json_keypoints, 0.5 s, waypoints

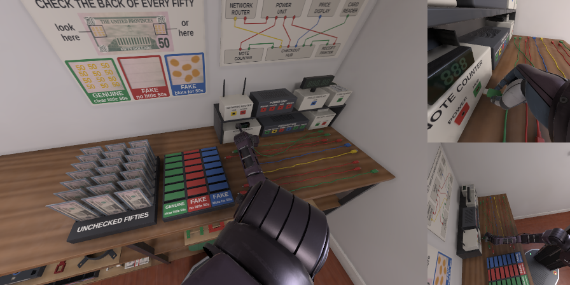R 307 -665 42, 46 -41 -79, -68 -74 -1, 5, tips 11 26 104, 13 49 105, 6 38 53, -9 36 47, -19 35 43. Base. Head -52 45. Camera 100 -68 624, 44 -56 -71, -79 -61 0
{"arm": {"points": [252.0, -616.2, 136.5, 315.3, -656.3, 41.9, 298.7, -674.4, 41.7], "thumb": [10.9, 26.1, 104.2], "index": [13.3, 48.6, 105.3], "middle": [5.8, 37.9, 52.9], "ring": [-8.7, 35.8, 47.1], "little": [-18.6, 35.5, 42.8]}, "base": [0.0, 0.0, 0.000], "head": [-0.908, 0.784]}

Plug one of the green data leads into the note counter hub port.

{"arm": {"points": [260.3, -618.8, 138.7, 317.6, -661.1, 41.6, 303.3, -675.0, 41.2], "thumb": [14.5, 45.7, 96.5], "index": [17.3, 28.0, 95.6], "middle": [5.8, 37.9, 52.8], "ring": [-8.8, 36.0, 47.1], "little": [-18.2, 35.5, 42.8]}, "base": [0.2, 0.0, 0.000], "head": [-0.906, 0.784]}
